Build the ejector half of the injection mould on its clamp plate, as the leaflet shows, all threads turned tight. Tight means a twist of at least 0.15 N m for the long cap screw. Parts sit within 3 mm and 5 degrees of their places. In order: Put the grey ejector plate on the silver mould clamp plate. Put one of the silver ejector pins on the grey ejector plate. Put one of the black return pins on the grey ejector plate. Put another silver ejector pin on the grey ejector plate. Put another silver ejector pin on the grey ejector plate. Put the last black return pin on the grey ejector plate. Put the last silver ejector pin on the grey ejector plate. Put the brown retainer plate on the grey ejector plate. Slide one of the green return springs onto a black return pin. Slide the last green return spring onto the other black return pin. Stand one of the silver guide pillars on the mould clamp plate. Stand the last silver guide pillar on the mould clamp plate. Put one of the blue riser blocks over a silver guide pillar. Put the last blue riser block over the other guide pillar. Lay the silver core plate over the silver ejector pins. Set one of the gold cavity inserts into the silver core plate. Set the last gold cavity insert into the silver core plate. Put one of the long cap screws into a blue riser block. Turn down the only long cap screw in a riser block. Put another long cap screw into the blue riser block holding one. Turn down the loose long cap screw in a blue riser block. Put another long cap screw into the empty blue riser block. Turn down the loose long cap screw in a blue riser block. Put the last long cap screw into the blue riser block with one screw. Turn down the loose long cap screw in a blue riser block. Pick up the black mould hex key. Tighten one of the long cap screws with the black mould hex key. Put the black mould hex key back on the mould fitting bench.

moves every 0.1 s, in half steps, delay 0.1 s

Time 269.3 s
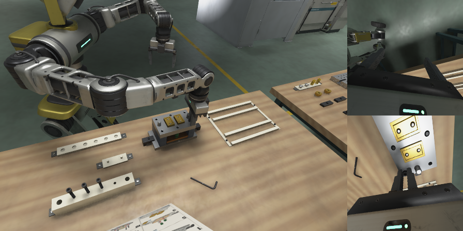C544 R530635377499600500495500600012e469576340 L496622465500600500599500485106e468569532

R503498500500622497500
R503498500499622498500e498488501
R503498500500624500500
R503498500500624500500
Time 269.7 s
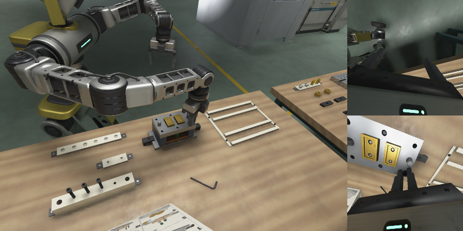C544 R530635377500600500567500574012e469575340 L496623465500600500599500485106e468569532

R503498500500622500500
R503498500500622500500
R502498499500624500500
R502498499500616500510
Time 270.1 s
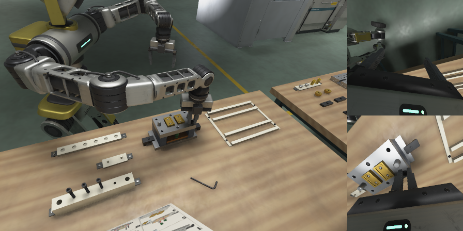C544 R531635377500600500600500494012e469574340 L496623465500600500599500485106e468569532

R502498499500572500507
R500500500500518500500
R500500500500454500500
R500500500500406500500
